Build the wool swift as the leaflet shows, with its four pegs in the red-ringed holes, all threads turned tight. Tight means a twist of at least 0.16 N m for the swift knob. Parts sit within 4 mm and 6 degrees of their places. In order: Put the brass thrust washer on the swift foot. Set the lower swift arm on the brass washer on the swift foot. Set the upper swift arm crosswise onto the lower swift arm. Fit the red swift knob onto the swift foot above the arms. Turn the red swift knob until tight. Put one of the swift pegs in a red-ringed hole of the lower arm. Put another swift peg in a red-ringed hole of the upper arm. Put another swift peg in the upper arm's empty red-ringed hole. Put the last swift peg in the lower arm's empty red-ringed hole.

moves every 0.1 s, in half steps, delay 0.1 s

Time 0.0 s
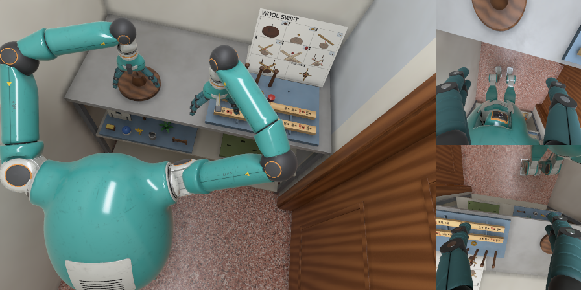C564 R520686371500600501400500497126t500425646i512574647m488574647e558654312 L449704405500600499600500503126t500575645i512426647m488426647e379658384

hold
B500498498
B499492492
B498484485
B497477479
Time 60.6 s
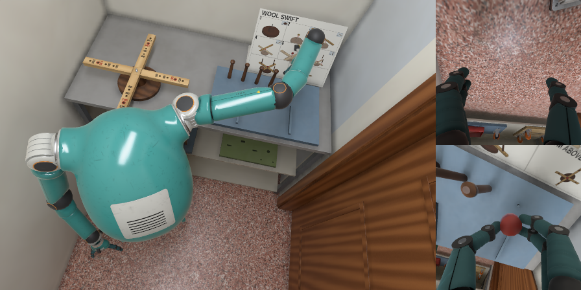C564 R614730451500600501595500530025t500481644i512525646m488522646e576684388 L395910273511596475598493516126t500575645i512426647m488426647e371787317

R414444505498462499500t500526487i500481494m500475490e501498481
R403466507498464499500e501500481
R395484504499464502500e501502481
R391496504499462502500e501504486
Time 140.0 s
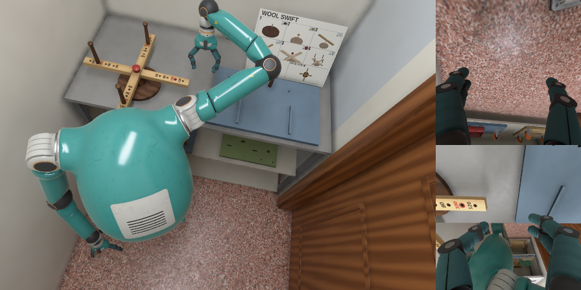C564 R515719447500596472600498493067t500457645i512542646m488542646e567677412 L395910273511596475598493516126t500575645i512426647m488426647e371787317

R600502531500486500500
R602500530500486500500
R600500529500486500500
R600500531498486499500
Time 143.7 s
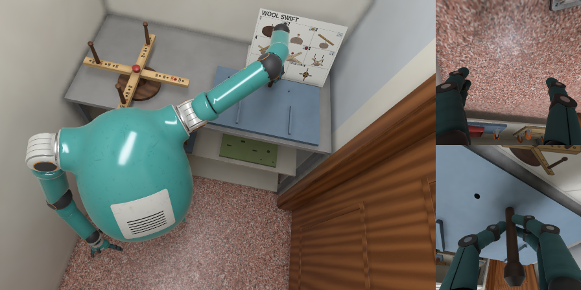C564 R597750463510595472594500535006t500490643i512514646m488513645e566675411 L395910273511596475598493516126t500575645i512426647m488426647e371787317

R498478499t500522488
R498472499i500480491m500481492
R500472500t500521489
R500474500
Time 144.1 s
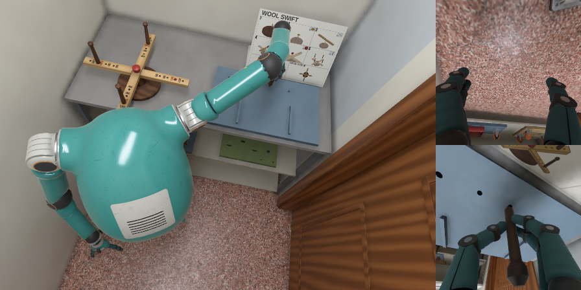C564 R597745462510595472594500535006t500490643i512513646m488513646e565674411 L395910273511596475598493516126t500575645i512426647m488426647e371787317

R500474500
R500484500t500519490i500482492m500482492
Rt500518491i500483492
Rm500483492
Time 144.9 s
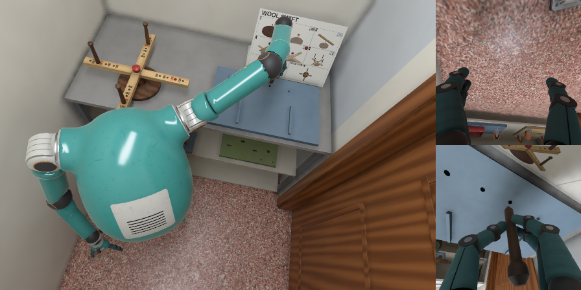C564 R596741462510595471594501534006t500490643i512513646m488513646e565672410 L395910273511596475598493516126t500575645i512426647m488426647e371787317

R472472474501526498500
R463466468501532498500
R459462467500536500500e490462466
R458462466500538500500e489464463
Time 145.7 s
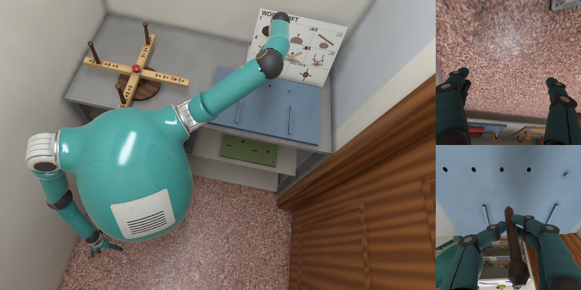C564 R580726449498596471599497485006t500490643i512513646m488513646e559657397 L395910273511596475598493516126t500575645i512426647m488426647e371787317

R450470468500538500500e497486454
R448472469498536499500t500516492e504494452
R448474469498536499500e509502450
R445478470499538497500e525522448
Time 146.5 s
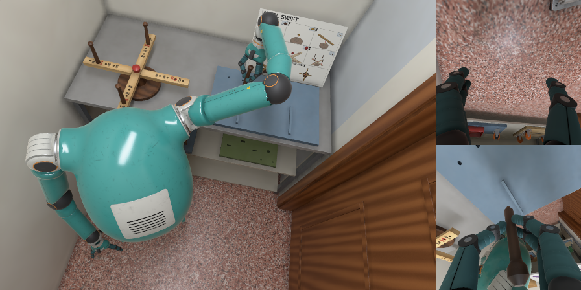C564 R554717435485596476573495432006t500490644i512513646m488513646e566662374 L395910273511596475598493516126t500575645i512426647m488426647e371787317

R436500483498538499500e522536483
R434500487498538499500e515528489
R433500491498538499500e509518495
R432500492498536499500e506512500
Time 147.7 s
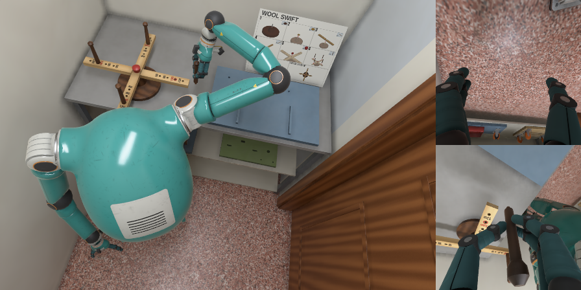C564 R501719439477596483535492407006t500490644i512513646m488513646e570672395 L395910273511596475598493516126t500575645i512426647m488426647e371787317

R412516543
R423516536
R442510527
R460506519
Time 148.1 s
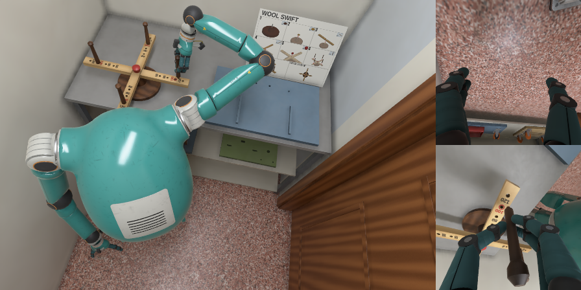C564 R483723447477596483535492407006t500490644i512513646m488513646e563684423 L395910273511596475598493516126t500575645i512426647m488426647e371787317

R481508510
R495510502
hold
R500504500
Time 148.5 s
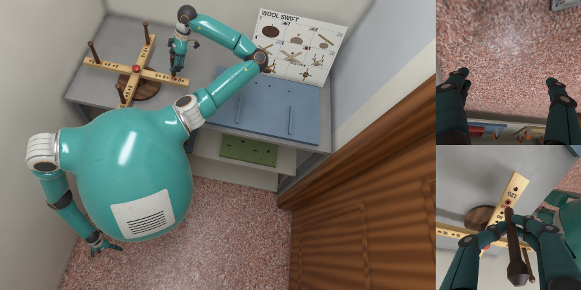C564 R479724449476596483535492407006t500490644i512513646m488513646e559689430 L395910273511596475598493516126t500575645i512426647m488426647e371787317

hold
hold
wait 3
R507508498503500499500t500515493
R512514498505500498500
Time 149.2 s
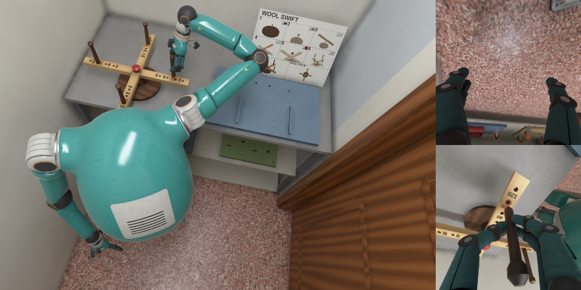C564 R479725449476596483535493407006t500490644i512513646m488513646e559689430 L395910273511596475598493516126t500575645i512426647m488426647e371787317

R508516497
R503514499
R499512502
R500514500
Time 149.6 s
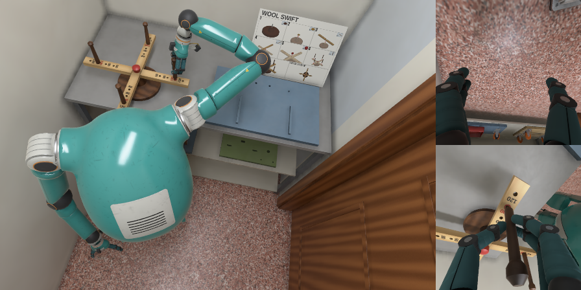C564 R481728448477596486535494407006t500489644i512513646m488513646e561688428 L395910273511596475598493516126t500575645i512426647m488426647e371787317

R501518498
R500520500
R500512500t500515493i500485493m500484493
R500504500
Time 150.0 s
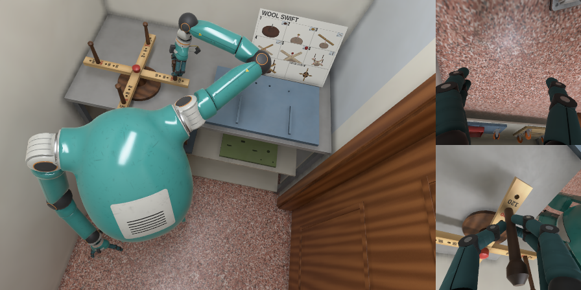C564 R481731449477596486535494406006t500489644i512513646m488513646e561688427 L395910273511596475598493516126t500575645i512426647m488426647e371787317

hold
hold
Rt500507497i500492497m500492497
Rt500501500i500499500m500499500
Rt500499500i500502500m500501500
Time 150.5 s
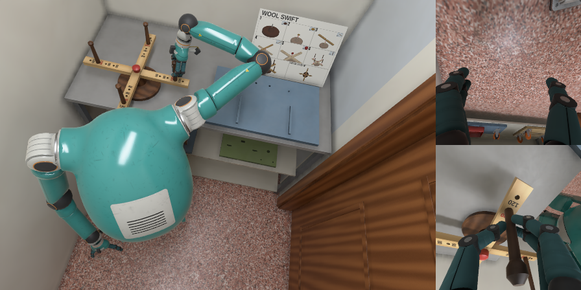C564 R481732449477596486535494406007t500489644i512513646m488513646e561688427 L395910273511596475598493516126t500575645i512426647m488426647e371787317

Rt500498500i500503500m500503500
Rt500496500i500504500m500503500
Rt500490500i500509500m500508500
R504498501t500481500i500517500m500516500
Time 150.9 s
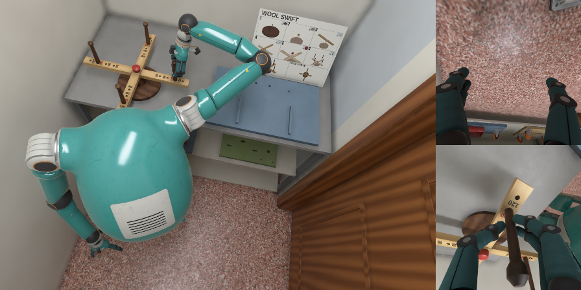C564 R481732449477596486535494406014t500485644i512517646m488517646e561688427 L395910273511596475598493516126t500575645i512426647m488426647e371787317

R509496504t500476501i500523501m500523501
R515492506t500479501i500520501m500520501
R522488509m500513500
R534480511
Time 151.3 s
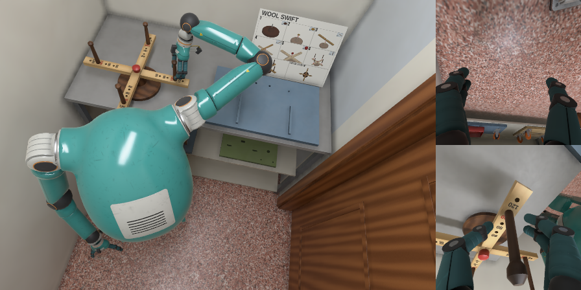C564 R482731449477596486535494406058t500462646i512537647m488537647e562687426 L395910273511596475598493516126t500575645i512426647m488426647e371787317

R545470516
R553454519t500499500
R552440521t500499500
R548428519
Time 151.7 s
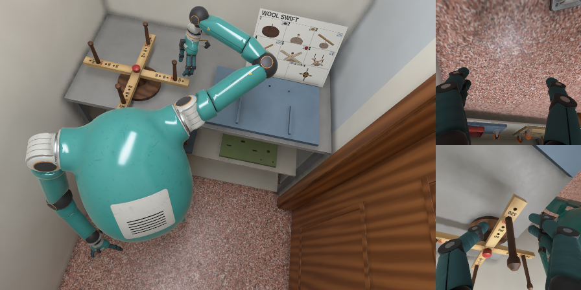C564 R492724453477596486535494406069t500457646i512543647m488543647e565682418 L395910273511596475598493516126t500575645i512426647m488426647e371787317

R543420517
R539422515
R535430514
R530444512
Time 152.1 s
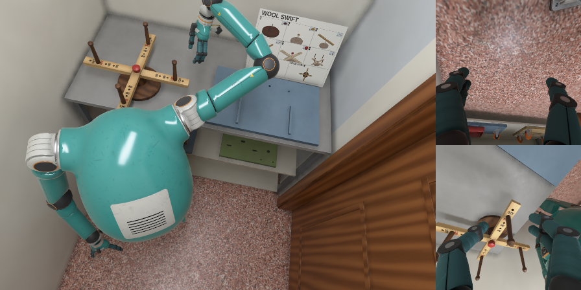C564 R502707456477596486535495407069t500456646i512543647m488543647e565680417 L395910273511596475598493516126t500575645i512426647m488426647e371787317

R522460509
R511480504
hold
hold
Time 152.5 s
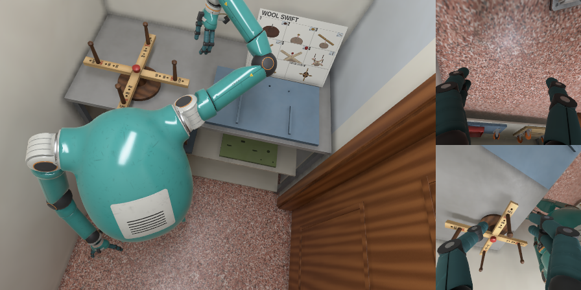C564 R507698458477596485535494407069t500456646i512543647m488543647e564681420 L395910273511596475598493516126t500575645i512426647m488426647e371787317

hold
hold
hold
hold
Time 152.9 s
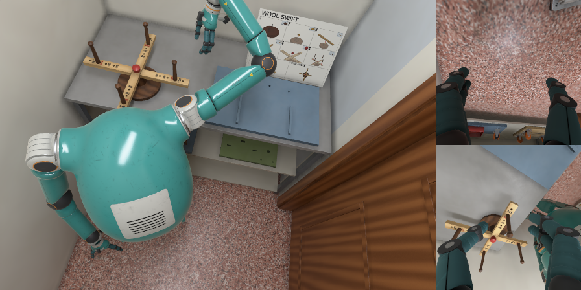C564 R507698458477596485535494407069t500456646i512543647m488543647e564682421 L395910273511596475598493516126t500575645i512426647m488426647e371787317

hold
hold
hold
hold
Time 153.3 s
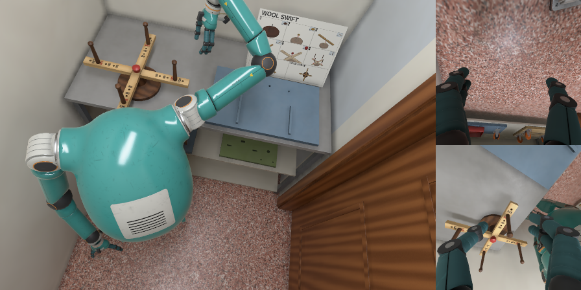C564 R507698458477596485535494407069t500456646i512543647m488543647e564682421 L395910273511596475598493516126t500575645i512426647m488426647e371787317

done
